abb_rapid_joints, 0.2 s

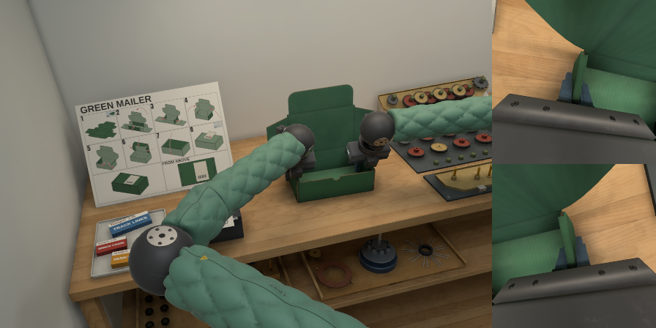R joints 96 32 -95 103 66 -85 87, 850 -64 20, 46 -11 -88, -24 -97 0, 9. L joints 99 41 -100 100 72 -64 51, 903 139 25, 50 -12 -86, -24 -97 0, 9. Torso joints 453. Base. Camera -68 590 777, 80 -26 -55, -37 -92 -10
T_ROB_R: MoveAbsJ [96.0,32.1,-95.1,102.9,65.7,-84.6,86.6], vmax, fine, tool0;
T_ROB_R: g_MoveTo 9.2;
T_ROB_L: MoveAbsJ [99.2,40.6,-99.8,99.7,72.3,-64.1,51.0], vmax, fine, tool0;
T_ROB_L: g_MoveTo 9.2;
Set_torso [453.1];
Set_base [0.0,0.0,0.0];

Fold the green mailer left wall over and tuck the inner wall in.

T_ROB_R: MoveAbsJ [95.8,32.0,-95.6,103.2,63.9,-83.9,87.2], vmax, fine, tool0;
T_ROB_R: g_MoveTo 5.2;
T_ROB_L: MoveAbsJ [97.9,40.4,-100.2,99.2,72.1,-63.1,50.6], vmax, fine, tool0;
T_ROB_L: g_MoveTo 0.2;
Set_torso [451.1];
Set_base [0.0,-0.1,0.0];
